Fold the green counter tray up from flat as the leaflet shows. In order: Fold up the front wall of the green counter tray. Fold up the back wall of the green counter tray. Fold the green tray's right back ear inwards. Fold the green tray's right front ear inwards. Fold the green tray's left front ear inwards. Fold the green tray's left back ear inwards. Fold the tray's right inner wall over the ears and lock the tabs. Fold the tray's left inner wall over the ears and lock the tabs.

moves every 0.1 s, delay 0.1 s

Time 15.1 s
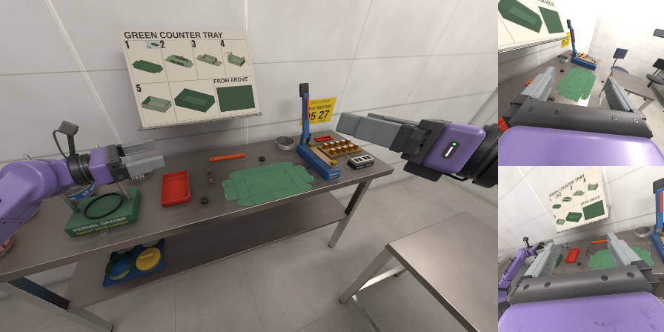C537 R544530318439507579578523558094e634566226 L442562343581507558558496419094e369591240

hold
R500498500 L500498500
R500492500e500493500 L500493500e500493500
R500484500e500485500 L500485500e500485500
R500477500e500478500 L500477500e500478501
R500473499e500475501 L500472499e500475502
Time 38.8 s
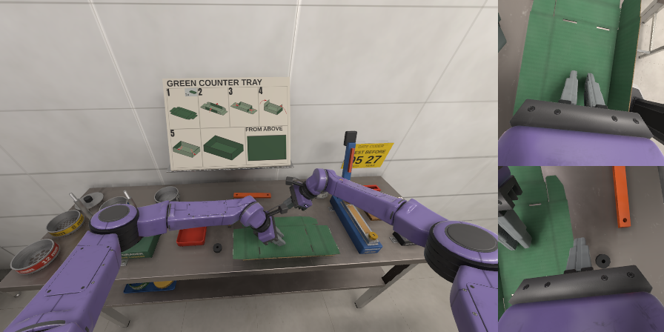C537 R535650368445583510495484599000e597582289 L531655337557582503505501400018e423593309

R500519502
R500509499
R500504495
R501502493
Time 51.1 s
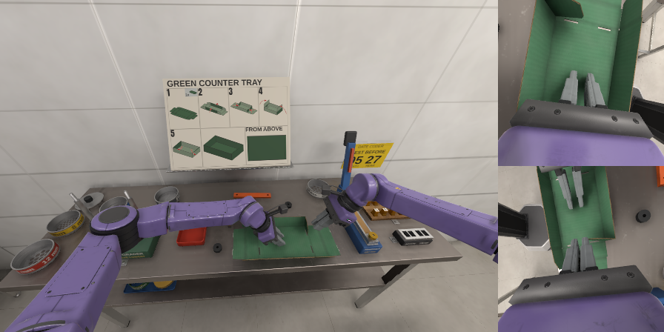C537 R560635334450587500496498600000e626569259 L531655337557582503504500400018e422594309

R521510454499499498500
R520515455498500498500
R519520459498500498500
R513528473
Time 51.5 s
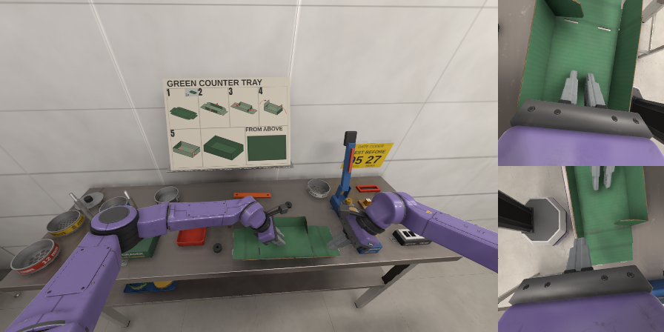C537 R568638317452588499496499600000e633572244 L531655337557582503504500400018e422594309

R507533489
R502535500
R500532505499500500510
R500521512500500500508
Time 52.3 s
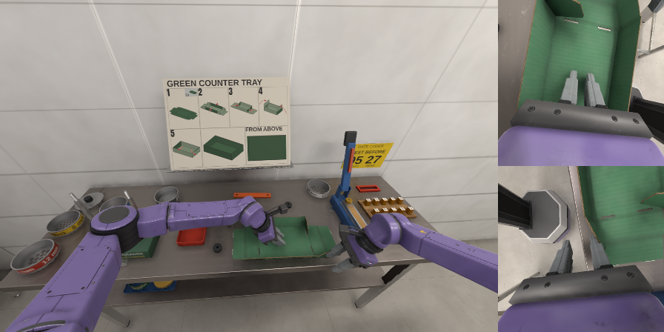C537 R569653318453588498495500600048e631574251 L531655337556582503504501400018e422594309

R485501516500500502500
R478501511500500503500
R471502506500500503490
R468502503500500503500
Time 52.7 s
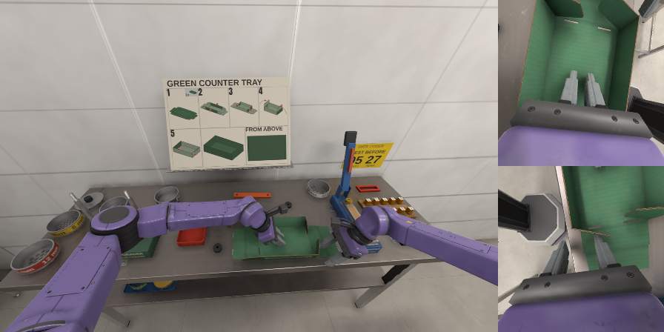C537 R563653322451587498495500600050e628574257 L531655337556582503504500400018e422594309

R468503501500500503482
R473504501500501503500
R479504501500500503500
R488502502
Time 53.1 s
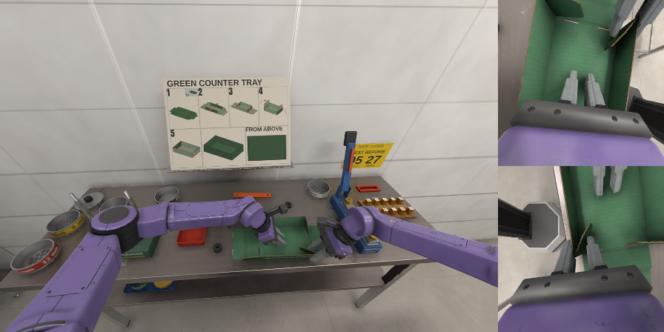C537 R552654322448586498496500600025e625575261 L531655337557582503504500400018e422594309

hold
hold
R501502502499501500487
hold
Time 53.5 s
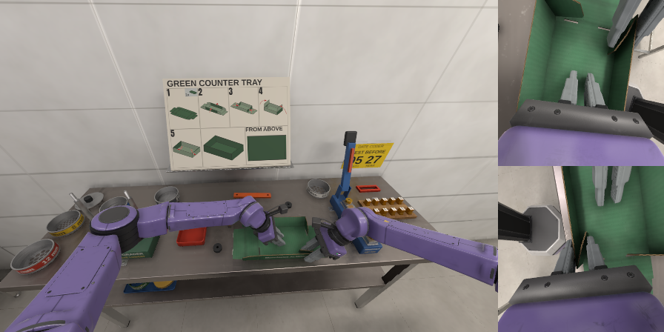C537 R550654322447585498495500600024e625575262 L531655337557582503504500400018e422594309

hold
hold
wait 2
R501499502500500500504
R502496502
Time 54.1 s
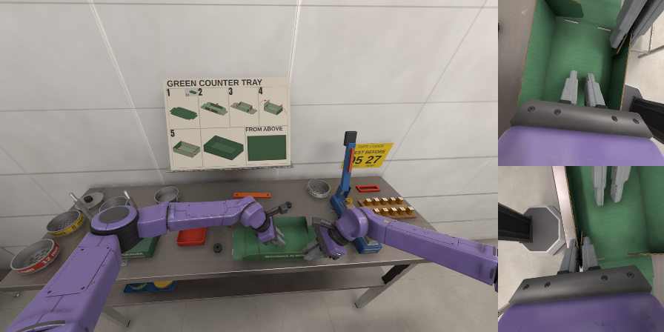C537 R550654322447585498496500600015e625575262 L531655337557582503504500400018e422594309

R505485502
R508474502
R509468502
R506470504
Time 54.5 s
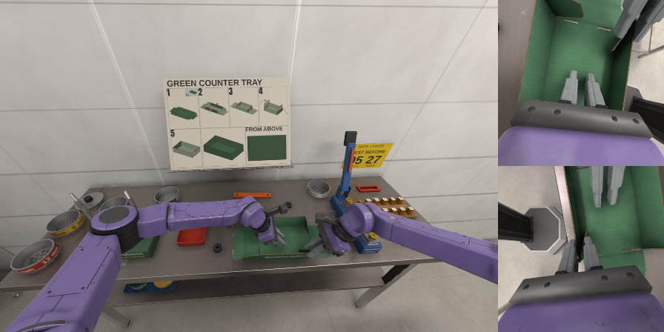C537 R552646323447585498496500600016e627572259 L531655337557582503504500400018e422594309

R500475516499499502500
R493481529499499503500
R490495539
R490510541500500502500
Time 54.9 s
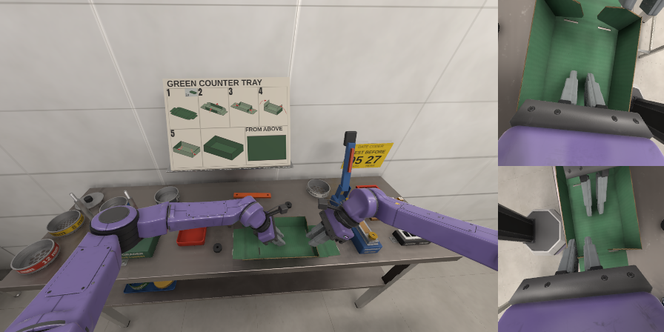C537 R550638331445584497495500600016e623570264 L531655337557582503504501400018e422594309

R489528529
R486539515
R486539504
R488533501
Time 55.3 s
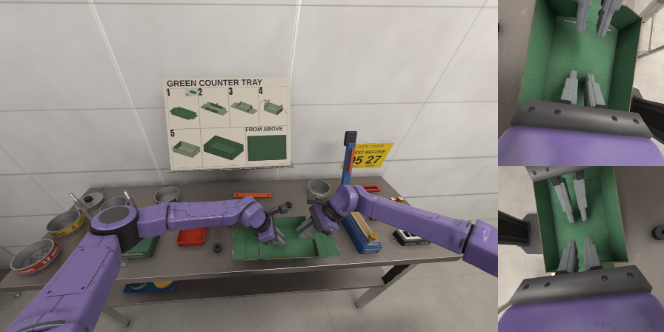C537 R545649338444583497495500600016e617575272 L531655337557582503504500400018e422594309

R494525501
R498520501 L500508501
R500515501 L498494500
R501511501 L494478500
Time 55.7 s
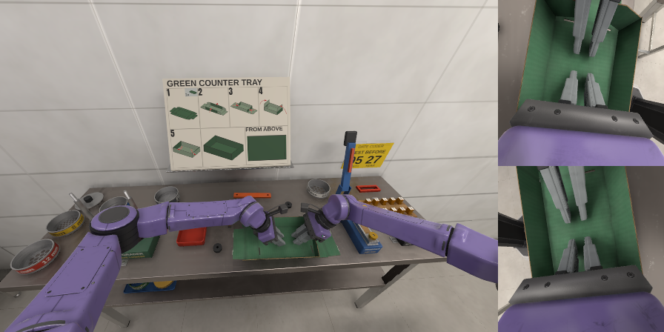C537 R543656338444583498496500600016e616578274 L531655337556583503504500400018e422594309

R501512501 L488461501
L483456499500500500493
L477464489499500502500
L471476477499500503495
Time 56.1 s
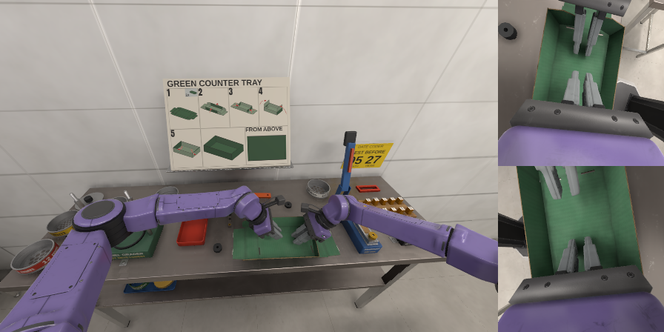C537 R544656338444583498496500600016e616579274 L525641335556583503505501400011e415586308

L466487467499500504500
L463494463499501504495
L462499462499501505500
L462503462499501505500
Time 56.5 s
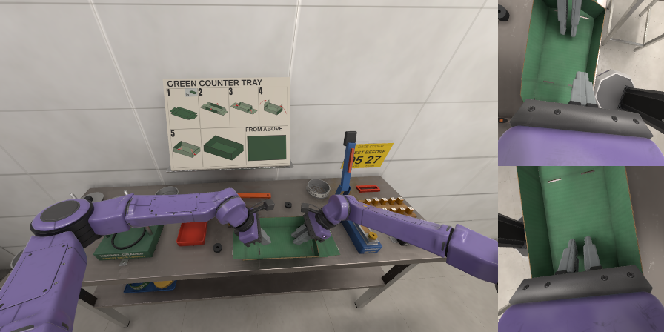C537 R544656338444583498496500600016e616579274 L512637322552586503504501400000e402582302

L463509462499500505500
L466513466499500504500
L477512478499500503500
L490507490
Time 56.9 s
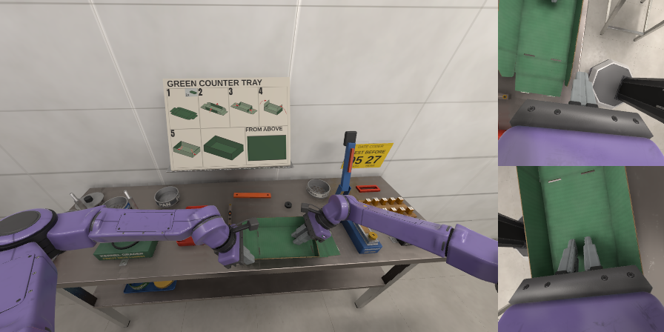C537 R544656338444583498496500600016e616579274 L500640309548588503505501400000e392581294

hold
hold
hold
hold
hold
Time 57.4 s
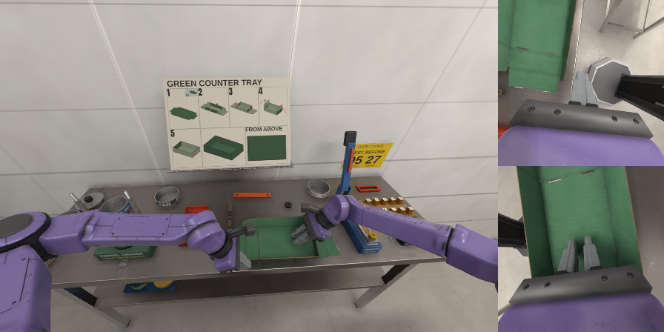C537 R544656338444583498496500600016e616579274 L499640308547588502504500400000e392581294

L501502504
L501502505
hold
hold
hold
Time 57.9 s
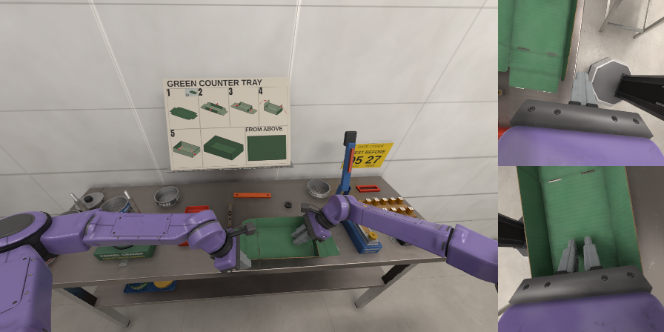C537 R544656338444583498496500600016e616578274 L499641309547588502504500400000e392581294

L502515504
L503527505
L502535505
L501531506500500500510e505516502
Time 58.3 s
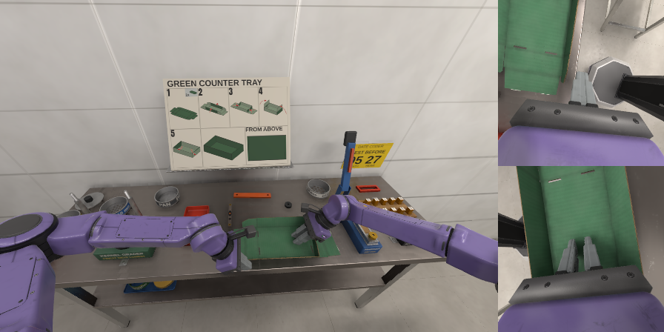C537 R544656338444583498496500600016e616578274 L500648309547588502504500400000e393584295

L500521512500500500508
L500510518500500500531
L501502523
L503500523500500500533
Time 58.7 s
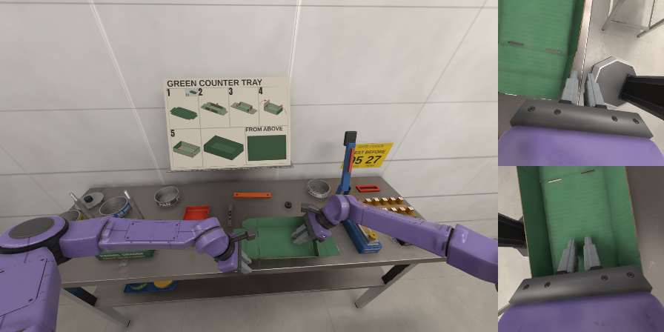C537 R544656338444583498496500600016e616578274 L500653314547588502504500400036e394586296

L509500521500500499500
L515500518500500498500
L523501514500500498500
L530501509500500497490
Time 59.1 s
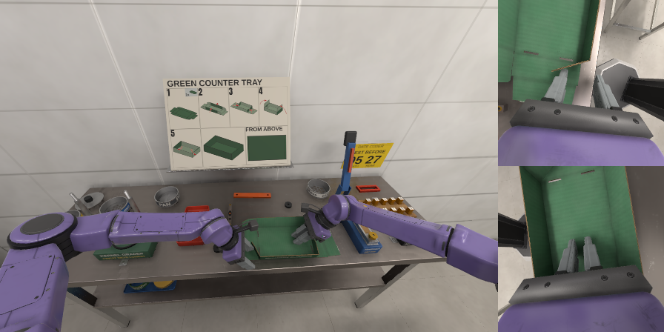C537 R544656338444583498496500600016e616578274 L504653321549587502504500400050e399587299

L533503506500500497500
L533503504500500497479
L528504504500500497500
L522504504
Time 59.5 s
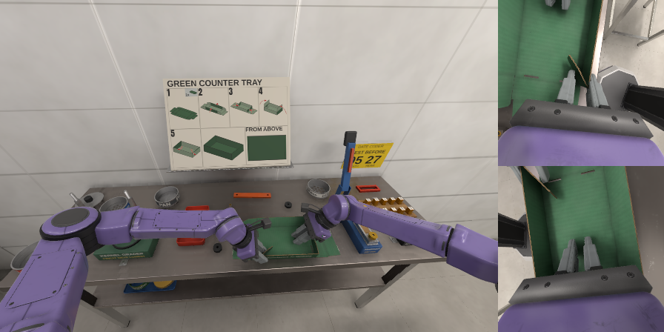C537 R544656338444583498496500600016e616578274 L516653322552586502504500400025e407589304

L513503504
L506502502500500499500
L502501502
L501501502499500499490
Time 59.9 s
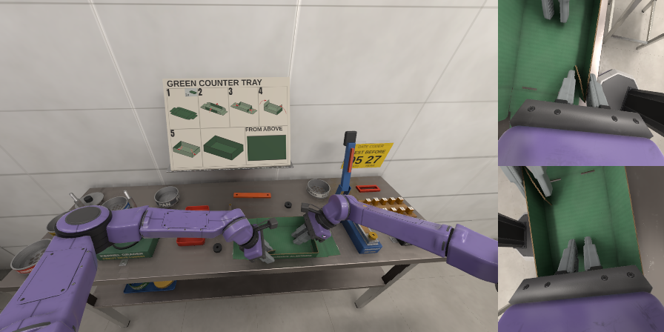C537 R544656338444583498496500600016e616578274 L519654322553585503504501400025e410590305

L501501503499500500490
L500501503500500500490
L500501502500500500496
hold
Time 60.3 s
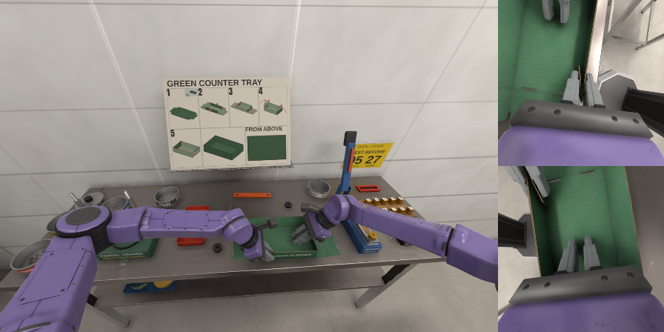C537 R544656338444583498496500600016e616578274 L519654322553585503504501400011e409590305

hold
L500501502499500500505
L500500502
L499496502
L496485502
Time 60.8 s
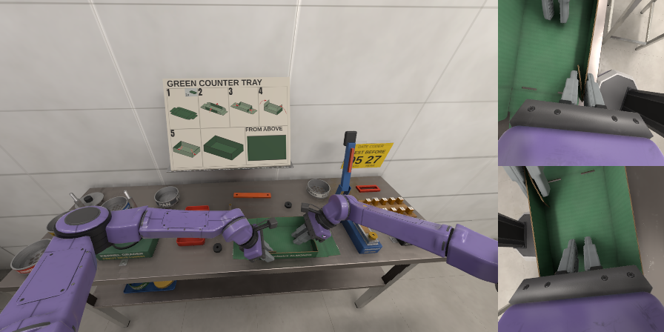C537 R544656338444583498496500600016e616578274 L519653322553585502504500400017e409590305

L494474502
L493469502
L492469504500500501493
L487470519502499501494
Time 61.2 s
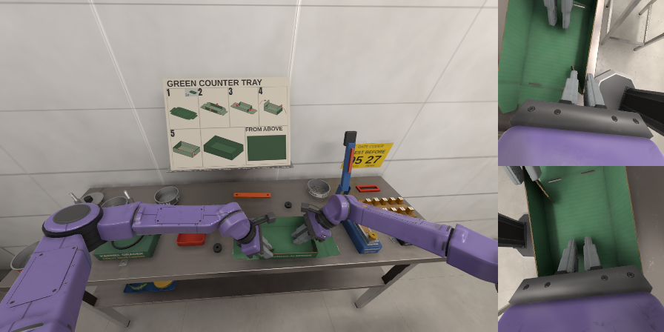C537 R544656338444583498496500600016e616578274 L517644322553585502504500400016e406584304

L482471537505497501495
L478481552506495502500e492491495
L476493558506495502493e495497497
L476504561506495502500e499503499
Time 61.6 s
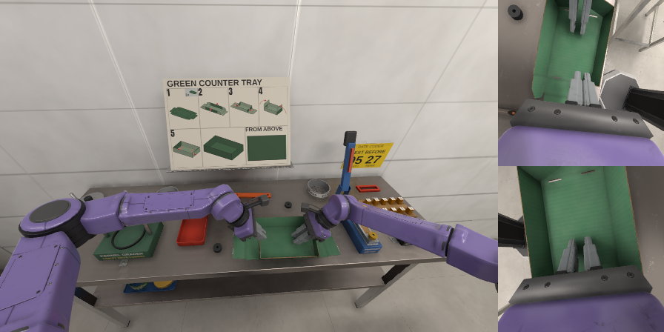C537 R544655338444583498496500600016e616578274 L510634335552585510508506401000e403580302

L475509561506495502500
L476515560507495503500
L478521555506496503500
L485530539504497502500
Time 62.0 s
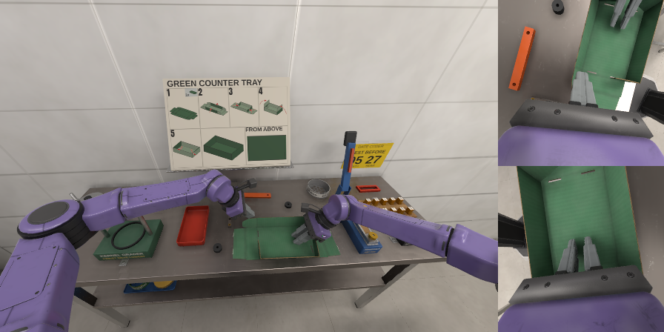C537 R544656338444583498496500600016e616578274 L501637356548585519514514402000e404582303

L493535522
L499536509
L501532503501500500510
L501522494501501500508
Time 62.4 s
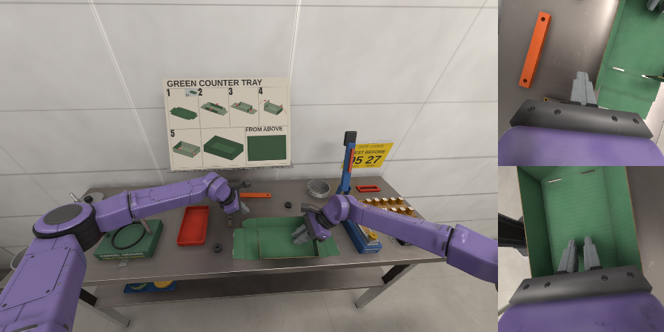C537 R544656338444583498496500600016e616578274 L498649364547585522515517403000e406587303

L502511485500503501526
L503503479500504501500
L505500479499505501540
L510501483499506500519
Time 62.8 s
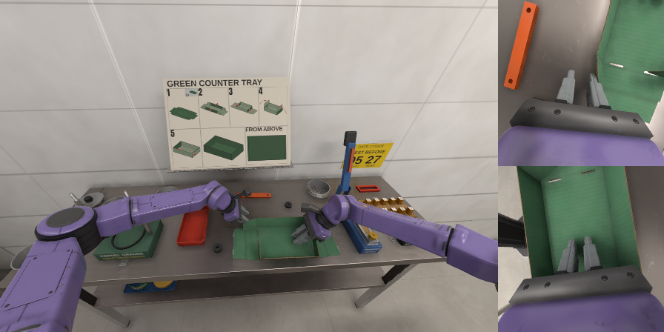C537 R544656338444583498496500600016e616578274 L498653358547586521512518402048e403587302

L516501489500506499500
L524502494500505498500
L530502498500504498490
L533503501499502498500
